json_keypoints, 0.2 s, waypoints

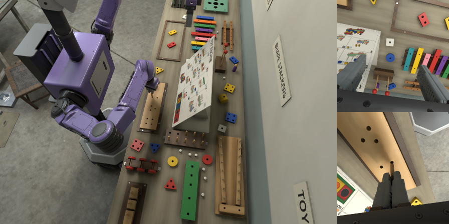R 380 1 87, 5 19 -98, -96 26 0, 7. L 530 321 303, 0 0 -100, 0 100 0, 94. Base. Camera 551 -605 950, -6 49 -87, 99 14 1
{"right": {"points": [373.7, -22.1, 204.9, 392.8, -2.2, 87.4, 367.1, 4.8, 87.4]}, "left": {"points": [530.1, 320.8, 422.7, 530.1, 377.8, 302.7, 530.1, 263.8, 302.7]}, "base": [0.0, 0.0, 0.000]}

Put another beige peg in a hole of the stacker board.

{"right": {"points": [373.3, -22.2, 200.4, 389.2, -1.3, 82.9, 369.9, 4.0, 82.9]}, "left": {"points": [529.4, 321.2, 422.8, 529.5, 378.2, 302.8, 529.5, 264.2, 302.8]}, "base": [0.0, 0.0, 0.001]}
